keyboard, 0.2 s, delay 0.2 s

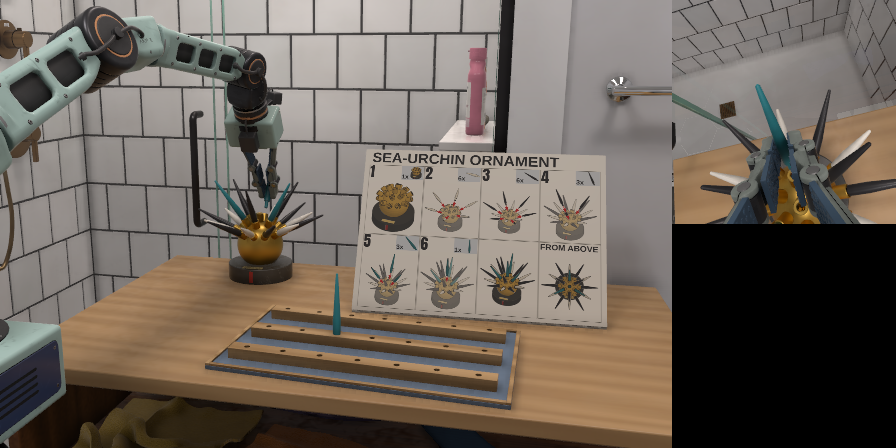R -139 254 1448, 10 86 50, 98 1 -21, 11. Base. Camera 425, 0 22 98, 100 0 0

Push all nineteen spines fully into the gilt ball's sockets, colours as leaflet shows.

> a2 f6 s4 k1 x11
